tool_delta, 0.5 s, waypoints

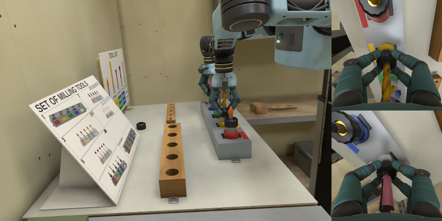R 195 261 1106, 0 100 0, -75 0 66, 17, tips 20 -16 129, 19 17 130, -19 16 129, -19 -16 129. L 186 260 805, 0 100 0, -98 0 20, 17, tips 20 16 130, 19 -18 130, -19 -16 130, -19 17 130. Base. Camera 376, -3 29 96, 100 9 0

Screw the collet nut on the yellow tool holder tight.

R501499499500501639485t498524487i501461473m501464477r500538474 L500499500500500639485t498482492i500529485m501529484r501472485 B500500500
